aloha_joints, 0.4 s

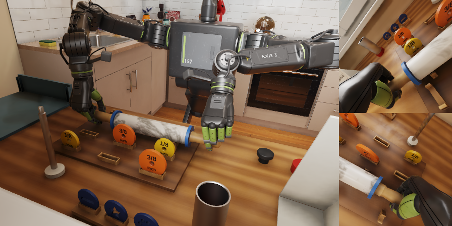R joints 111 38 -118 81 113 -69 41, 522 -190 39, -52 18 -83, 85 1 -53, 1, tips 15 39 123, 15 65 124, 7 45 62, -10 43 56, -22 42 51. L joints 102 41 -104 111 58 -75 74, 525 163 33, 1 12 -99, -100 0 -1, 0, tips 16 -37 122, 17 -55 123, 6 -46 63, -10 -43 56, -22 -42 51. Torso joints 327. Camera 1047 240 378, -84 -32 -44, -38 93 4
[1.782, 0.722, -1.820, 1.932, 1.005, -1.307, 1.292, 0.00, 0.016, -0.037, 0.122, 0.017, -0.055, 0.123, 0.006, -0.046, 0.063, -0.010, -0.043, 0.056, -0.022, -0.042, 0.051, 1.938, 0.655, -2.068, 1.405, 1.971, -1.200, 0.718, 0.01, 0.015, 0.039, 0.123, 0.015, 0.065, 0.124, 0.007, 0.045, 0.062, -0.010, 0.043, 0.056, -0.022, 0.042, 0.051, 0.327]

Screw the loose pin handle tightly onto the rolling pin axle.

[1.734, 0.766, -1.857, 2.101, 0.640, -1.351, 1.519, 0.00, 0.019, -0.063, 0.110, 0.021, -0.032, 0.110, 0.006, -0.045, 0.063, -0.010, -0.043, 0.056, -0.021, -0.041, 0.051, 1.855, 0.543, -2.032, 1.143, 2.109, -1.423, 0.595, 0.00, 0.019, 0.067, 0.109, 0.021, 0.036, 0.111, 0.007, 0.045, 0.063, -0.011, 0.043, 0.055, -0.022, 0.042, 0.051, 0.327]
